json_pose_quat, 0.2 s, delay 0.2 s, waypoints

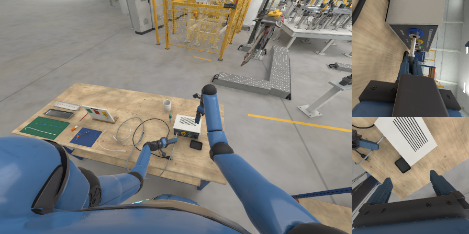R 633 -57 295, 1 1 -100, 87 -50 1, 94. L 545 107 66, 56 -80 -24, -1 -29 96, 12. Base. Camera 103 15 916, 62 13 -77, 20 -98 0
{"right": {"position": [0.633, -0.057, 0.295], "rotation": [0.000, -0.866, -0.500, -0.006], "gripper": 0.094}, "left": {"position": [0.545, 0.107, 0.066], "rotation": [0.570, 0.769, 0.169, 0.237], "gripper": 0.012}, "base": [0.000, 0.000, 0.000]}

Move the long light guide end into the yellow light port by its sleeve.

{"right": {"position": [0.634, -0.057, 0.294]}, "left": {"position": [0.531, 0.074, 0.066], "rotation": [0.568, 0.770, 0.167, 0.236], "gripper": 0.000}}
